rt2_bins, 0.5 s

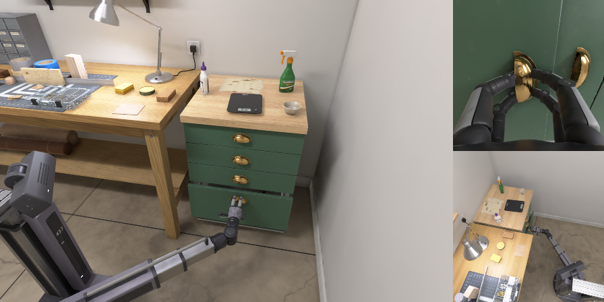R 591 715 190, 0 100 1, 0 -1 100, 8, tips 18 -15 144, 18 9 144, -18 8 144, -18 -7 143. Camera 724 -313 1273, -16 80 -58, 98 19 0

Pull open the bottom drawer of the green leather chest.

0 128 49 128 128 128 128 255 128 128 128 128 128 128 128 128 128 128 128 128
